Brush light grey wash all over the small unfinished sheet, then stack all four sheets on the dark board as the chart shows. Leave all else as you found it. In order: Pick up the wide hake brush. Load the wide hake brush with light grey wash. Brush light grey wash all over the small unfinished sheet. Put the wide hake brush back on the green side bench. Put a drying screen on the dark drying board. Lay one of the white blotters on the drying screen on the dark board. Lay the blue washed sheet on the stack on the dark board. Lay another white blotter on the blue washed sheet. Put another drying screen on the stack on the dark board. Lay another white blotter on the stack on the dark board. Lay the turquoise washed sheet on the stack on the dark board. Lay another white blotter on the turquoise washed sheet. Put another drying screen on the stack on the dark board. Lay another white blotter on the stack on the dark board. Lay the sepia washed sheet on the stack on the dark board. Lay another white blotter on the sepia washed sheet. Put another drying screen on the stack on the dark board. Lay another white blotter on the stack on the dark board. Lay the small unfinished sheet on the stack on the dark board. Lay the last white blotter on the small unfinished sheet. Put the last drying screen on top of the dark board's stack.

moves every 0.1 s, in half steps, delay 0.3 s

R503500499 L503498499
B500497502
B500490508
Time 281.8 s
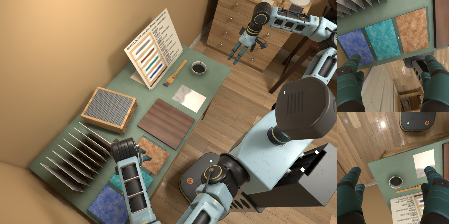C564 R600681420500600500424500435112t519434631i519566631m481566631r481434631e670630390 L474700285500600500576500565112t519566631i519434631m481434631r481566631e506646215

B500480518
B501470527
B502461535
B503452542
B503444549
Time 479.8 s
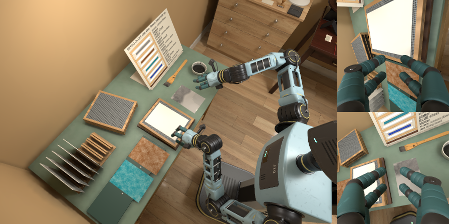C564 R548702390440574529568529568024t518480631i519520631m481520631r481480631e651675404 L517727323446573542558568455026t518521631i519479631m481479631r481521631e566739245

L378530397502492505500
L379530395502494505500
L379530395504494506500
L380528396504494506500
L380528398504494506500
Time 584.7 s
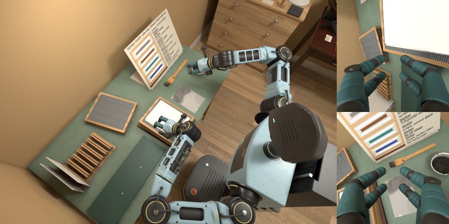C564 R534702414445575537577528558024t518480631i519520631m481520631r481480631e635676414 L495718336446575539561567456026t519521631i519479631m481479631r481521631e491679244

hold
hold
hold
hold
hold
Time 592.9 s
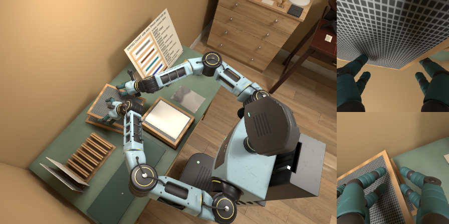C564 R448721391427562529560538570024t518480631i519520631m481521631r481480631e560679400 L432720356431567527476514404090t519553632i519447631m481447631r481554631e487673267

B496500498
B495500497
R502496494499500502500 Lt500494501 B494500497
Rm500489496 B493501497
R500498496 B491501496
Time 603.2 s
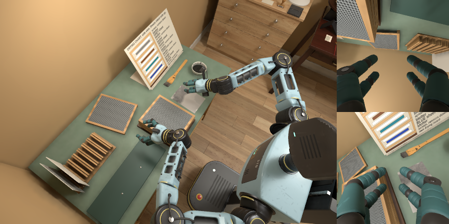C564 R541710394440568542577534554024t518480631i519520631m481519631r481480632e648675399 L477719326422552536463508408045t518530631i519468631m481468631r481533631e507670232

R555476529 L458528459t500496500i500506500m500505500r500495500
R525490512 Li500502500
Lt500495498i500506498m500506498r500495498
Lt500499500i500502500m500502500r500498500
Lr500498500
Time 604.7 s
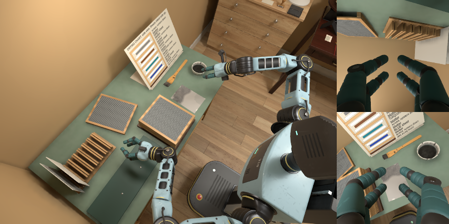C564 R560698405447574541581529552024t518480631i519520631m481519631r481480632e663671396 L461722311410533528471503404016t518516631i519484631m481484631r481516631e506671226

R501438498e497438501 L501438498e499440502
R501440498e497438501 L501438498e499440502
R501436498e497436501 L501436498e499436502
R501434496e497434501 L501436496e499436502
R501436496e497434501 L501438496e499436504
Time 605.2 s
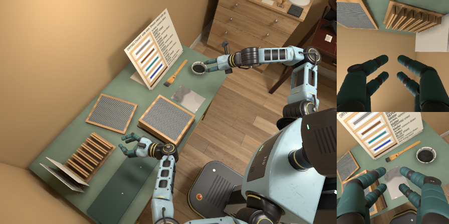C564 R560685405447574541581529552024t518480631i519520631m481519631r481480632e663659396 L461709311410533528471503404016t518516631i519484631m481484631r481516631e506659226

R501446496e500436500 L501446498e500440506
R501462498e500452500 L501462498e500454506
hold
L503490499
hold
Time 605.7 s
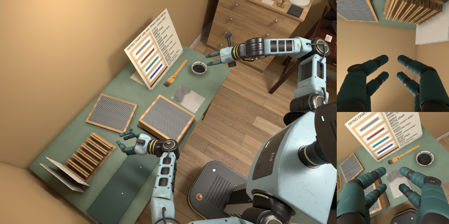C564 R560673405447574541581529552024t518480631i519520631m481519631r481480632e663647396 L461698311410533528471503404016t518516631i519484631m481484631r481516631e506647226

hold
hold
L474518474500494511500
L446540452503488520500
Re499500502 L424564431503486525500e500560485
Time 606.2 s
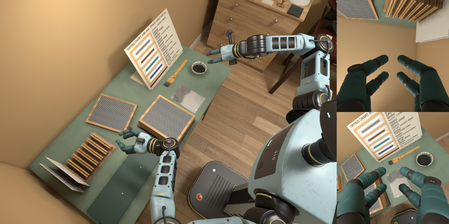C564 R560672405447574541581529552024t518480631i519520631m481519631r481480632e663646396 L461696311410533528471503404016t518516631i519484631m481484631r481516631e506645227

R501498498 L417574421503486525500
L418578415503490520500
L422580410e509562467
L425578407
L430578401
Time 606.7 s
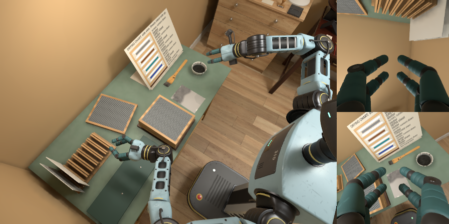C564 R560672405447574541581529552024t518480631i519520631m481519631r481480632e663646396 L449705302405522522478501403016t518516631i519484631m481484631r481516631e506654224

L434574396
L439572389
L446568383e519534452
L454560384e518528455
L469542412
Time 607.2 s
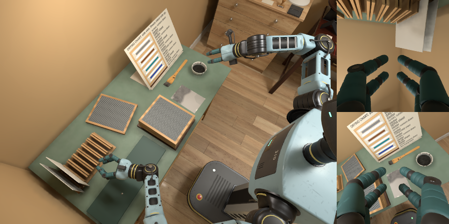C564 R560672405447574541581529552024t518480631i519520631m481519631r481480632e664645396 L435720285404517520479501402016t518516631i519484631m481484631r481516631e509662217

L483524446
hold
hold
hold
hold
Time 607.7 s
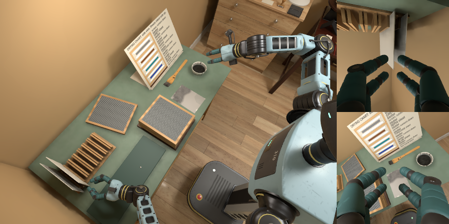C564 R560672405447574541581529552024t518480631i519520631m481519631r481480632e663646396 L428729268404517521479501402016t518516631i519484631m481484631r481516631e511666211

hold
hold
hold
L499496502
hold
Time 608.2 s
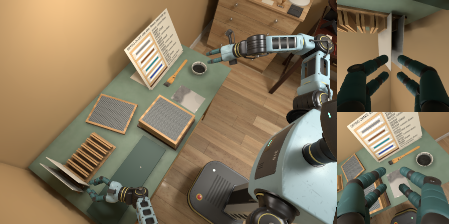C564 R560672405447574541581529552024t518480631i519520631m481519631r481480632e663646396 L428729267404518520479500402016t518516631i519484631m481484631r481516631e511666210

hold
hold
L503498499
hold
hold
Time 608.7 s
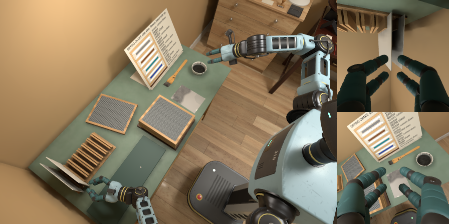C564 R560672405447574541581529552024t518480631i519520631m481519631r481480632e663646396 L427729268404518520479500402016t518516631i519484631m481484631r481516631e511666211

L477508504501500509500
L451516510502500516500
L434518519502500516500
L434516525502500512500
L441510528501500507500
L450504527
L466502521
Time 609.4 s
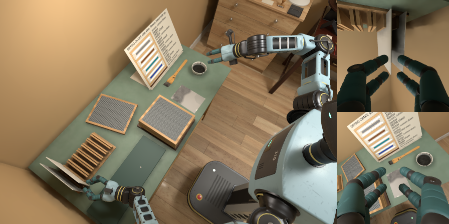C564 R560672405447574541581529552024t518480631i519520631m481519631r481480632e663646396 L420731269403511521479500402016t518516631i519484631m481484631r481516631e510671219

hold
L494500504
hold
hold
Lt500495500i500505500m500505500r500495500
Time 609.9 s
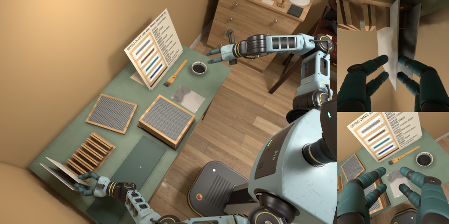C564 R560672405447574541581529552024t518480631i519520631m481519631r481480632e663646396 L412732274403509521479500402016t518516631i519484631m481484631r481516631e510675227

hold
L500498500t500495500i500505500m500505500
Lt500495500i500505500m500505500r500495500
Lt500495500i500505500m500505500r500495500
Lt500499500i500505500m500505500r500495500
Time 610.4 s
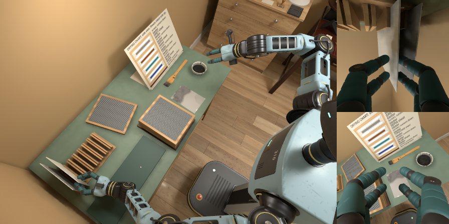C564 R560672405447574541581529552024t518480631i519520631m481519631r481480632e663646396 L412732274403509521479500402008t518512631i519488631m481488631r481512631e510675227

L503498499i500505500m500500499r500495500
Lt500493497i500508496m500510495r500492496
Lt500486494i500516491m500518490r500483491
Lt500483491i500522486m500525486r500478486
Li500521487r500479487
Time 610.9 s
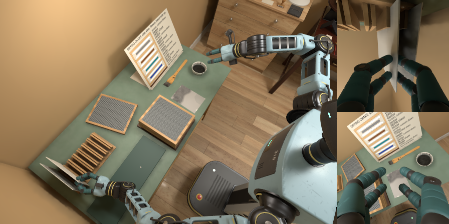C564 R560672405447574541581529552024t518480631i519520631m481519631r481480632e663646396 L412732274403509521479500402001t518510632i519493632m481490632r481508632e510676227

Lm500523488
Li500520488m500522488
hold
L503496499500502500500
L507484494500512500500
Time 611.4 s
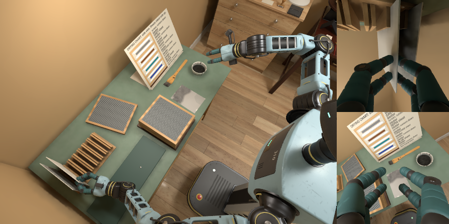C564 R560672405447574541581529552024t518480631i519520631m481519631r481480632e663646396 L412732274403509521479500402000t518508631i519494630m481493630r481506631e510676227

L513472488500524500500
L520458482500534500500e494454439
L525450480500538500500e501450429
L528446479500538500500e507456425
L530446480500534500500e514466424
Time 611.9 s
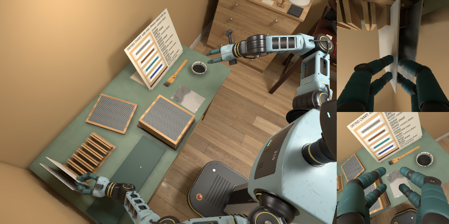C564 R560672405447574541581529552024t518480631i519520631m481519631r481480632e664646396 L412730273404509528472499404000t518507630i519494630m481493630r481506630e510672222

L524458484500526500500
hold
Lt500487494i500522487m500523487
hold
hold
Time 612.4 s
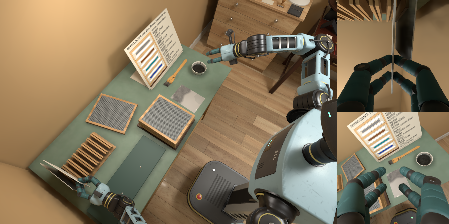C564 R560672405447574541581529552024t518480631i519520631m481519631r481480632e664646396 L417721270412509547452500412000t518506630i519493630m481492631r481505630e511665209

L503496499
L507496505502500501500
L523488533505500498500
L543482569511498494500
L562474596519496484500
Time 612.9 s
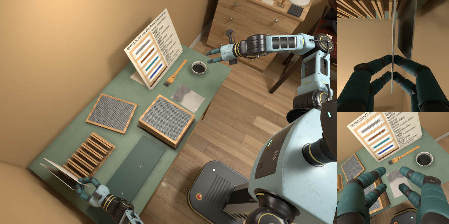C564 R560672405447574541581529552024t518480631i519520631m481519631r481480632e663646396 L418721270413509549450500413000t518506630i519493630m481493631r481505630e512665208

L574472610527494476500e491488518
L584472612534494470500e489486522
L590474609537494467500
L595476605538494466500
L600478601538494464500
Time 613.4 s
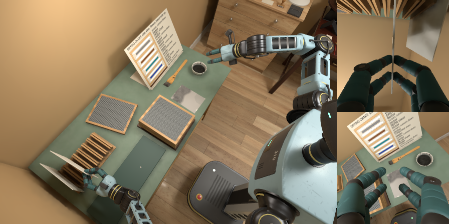C564 R560672405447574541581529552024t518480631i519520631m481519631r481480632e663646396 L426717284413511548453513413000t518506630i519493630m481493631r481505630e511663210

L606480597540494464500
L608484591539494466500e491508539
L611486588539494466500e491506539
L613486582539494466500e491510544
L617488578539494466500e493516545
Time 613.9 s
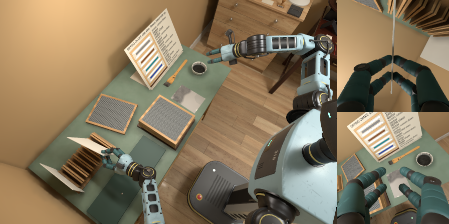C564 R560672405447574541581529552024t518480631i519520631m481519631r481480632e663646396 L445713304414519548464544418000t518506630i519493630m481492631r481505630e509663215

L621490575539494466500e495522550
L623492569539494466500
L626494566539494466500
L629496561539494466500
L630498557540494464500e505538556
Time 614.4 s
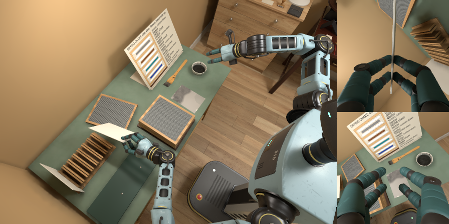C564 R560672405447574541581529552024t518480631i519520631m481519631r481480632e663646396 L466711320417525550480570432000t518506630i519493630m481492631r481505630e508666223

L631500551538494464500e509540558
L632502547540494464500e515544560
L634504541539494466500e521552560
L636508538539494466500t500488495i500523486m500524486r500481489e527558561
L637510534539494466500e532560560
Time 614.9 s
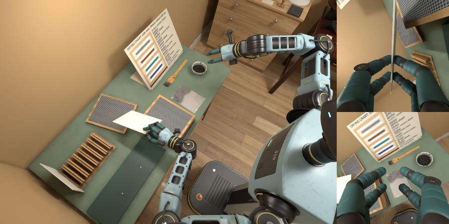C564 R560672405447574541581529552024t518480631i519520631m481519631r481480632e663646396 L491711331422531554501588452000t518506630i519493630m481492631r481505630e509673234

L631510529538494466500e537560558
L597506517529494475500
L559502509
L525500502
hold
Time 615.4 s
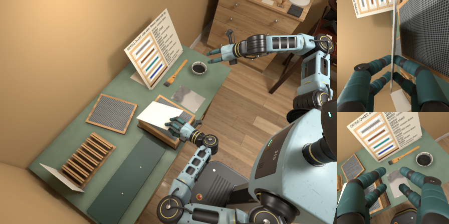C564 R560672405447574541581529552024t518480631i519520631m481519631r481480632e663646396 L516713339427534559524594475000t518506630i519493630m481492631r481505630e515684244

hold
hold
hold
hold
hold
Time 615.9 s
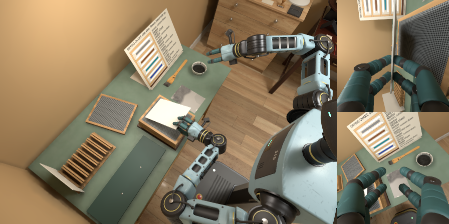C564 R560672405447574541581529552024t518480631i519520631m481519631r481480632e663646396 L521713340427534560528594481000t518506630i519493630m481492631r481505630e516686246

L500500496
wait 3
L499516497
L498534499499500497500
L500550500496500494500
L503554499491502490500
L506556496484502481500e504506500
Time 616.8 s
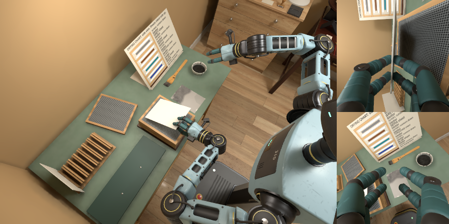C564 R560672405447574541581529552024t518480631i519520631m481519631r481480632e663646396 L521715339427534560528594481000t518506630i519493630m481492631r481505630e516687245

L507554492476502473500e500498500
L508554490470502466500e499496504
L507550492469502466500e498496506
L507536494476502473500
L504520495485500483500t500486493m500521488r500477487
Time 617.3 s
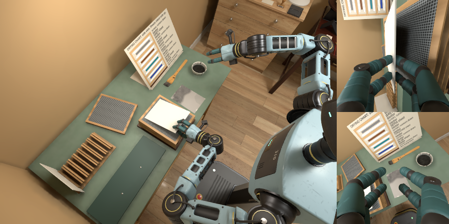C564 R560672405447574541581529552024t518480631i519520631m481519631r481480632e663646396 L522726339433548556539587471000t518507631i519494630m481494630r481507630e517688245

hold
L501502496
hold
Li500521488m500520489r500476486
Lt500489495i500516491m500515492r500482490
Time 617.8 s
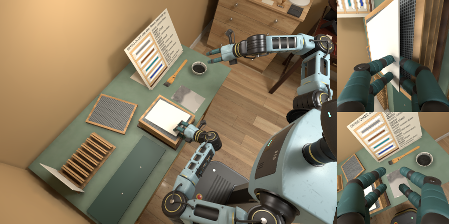C564 R560672405447574541581529552024t518480631i519520631m481519631r481480632e663646396 L523731339439561551548579462000t518508631i519494630m481494630r481508631e517688246

L497498501494500493500t500496498i500506497m500505497r500494497
L495494502491500490500t500501500i500499500m500499500r500501500
L491492505488500487500t500503500i500497500m500497500r500503500
L491490505486500486500t500504499i500495500m500495500r500504499
L491490507485500483500t500512499i500485501m500485501r500511499
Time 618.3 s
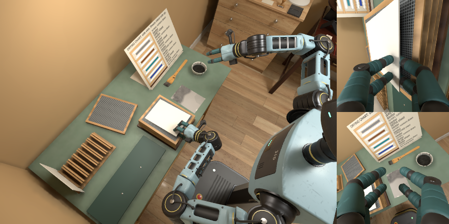C564 R560672405447574541581529552024t518480631i519520631m481519631r481480632e663646396 L523731339440563549549578461000t518510632i519493630m481493630r481510632e517688246

L491490505487500484500t500512499i500484501m500486501r500511499
L501490498488500487500t500507500i500491501m500491501r500507500
L510492491491502490500t500501500m500497500r500502500
L520496482494502493500
L527498476496500494500t500499500r500499500
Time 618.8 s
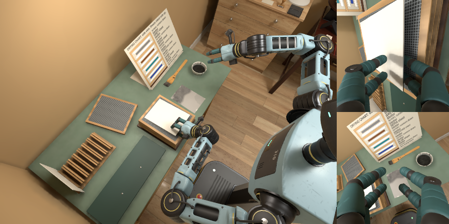C564 R560672405447574541581529552024t518480631i519520631m481519631r481480632e663646396 L521730340447573543557569455028t518523631i519479631m481479631r481522631e516686248

L530496473t500499500
L530486473497500497500e497496497
L527464476498500499500e494488500
L522442479500500500500e490480503
L518422481503500503500e491476507
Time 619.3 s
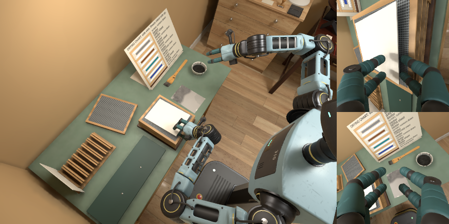C564 R560672405447574541581529552024t518480631i519520631m481519631r481480632e663646396 L526729336450576541559565452026t518521631i519479631m481479631r481521631e516686247

L516418483e490474509
L512436487503500503500
L507462492
hold
hold
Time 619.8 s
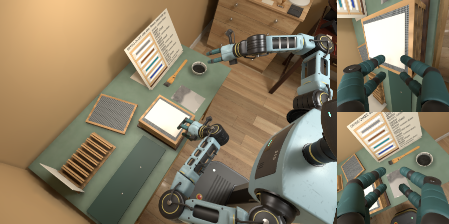C564 R560672405447574541581529552024t518480631i519520631m481519631r481480632e663646396 L529716333449575542558566452026t518521631i519479631m481479631r481521631e514682247

hold
hold
B500499499
B498492492
L501498498 B494479480
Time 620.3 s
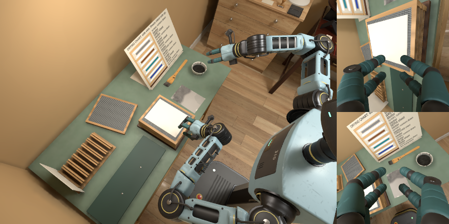C564 R560672405447574541581529552024t518480631i519520631m481519631r481480632e663646396 L530714333449575542558566453026t518521631i519479631m481479631r481521631e514681248

B489465466
B485454456
B483449451
B484450452
B486458458
